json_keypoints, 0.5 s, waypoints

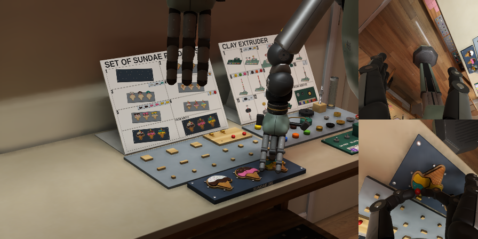R 197 -511 32, -1 1 -100, 20 98 1, 10, tips 0 -15 129, 23 96 134, 0 12 130, -23 95 135. L 449 185 507, 0 0 -100, 0 -100 0, 126, tips 0 76 145, 23 -74 147, 0 -74 147, -23 -74 147. Base. Camera 434 1120 765, 3 -93 -36, -100 -4 4
{"right": {"points": [197.4, -512.1, 152.3, 193.7, -525.7, 32.1, 199.5, -496.4, 32.4], "thumb": [0.0, -15.4, 128.5], "index": [23.0, 96.4, 134.2], "middle": [0.0, 12.2, 130.4], "ring": [-23.0, 95.4, 135.4]}, "left": {"points": [449.2, 184.9, 627.2, 449.0, 112.0, 507.1, 448.8, 258.1, 507.3], "thumb": [0.0, 75.7, 144.9], "index": [23.0, -74.0, 146.6], "middle": [0.0, -74.0, 146.6], "ring": [-23.0, -74.0, 146.6]}, "base": [0.0, 0.0, 0.000]}

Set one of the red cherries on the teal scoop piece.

{"right": {"points": [198.5, -512.2, 147.8, 194.9, -525.1, 27.7, 200.5, -497.3, 27.9], "thumb": [0.0, -14.5, 128.3], "index": [23.0, 96.3, 134.3], "middle": [0.0, 11.1, 129.7], "ring": [-23.0, 100.0, 131.4]}, "left": {"points": [449.0, 185.1, 627.2, 449.0, 112.1, 507.1, 448.7, 258.2, 507.2]}}
